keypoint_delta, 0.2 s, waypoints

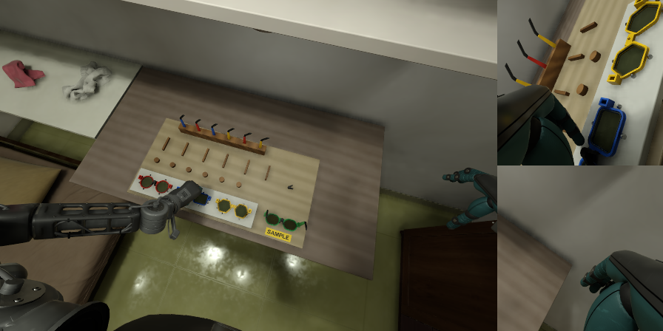R 477 480 99, 0 100 0, 30 0 96, 96, tips 15 -12 123, 21 106 124, 4 106 125, -13 107 122. L -218 777 185, -21 94 27, -76 2 -65, 19, tips 14 -22 125, 15 -68 126, 6 -44 70, -10 -41 62. Base. Head 17 69. Camera 822, 0 93 36, 100 0 0

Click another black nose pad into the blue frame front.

Rt500500500 L500500500503499503497499497t501495500i500501500m500500503r500500503
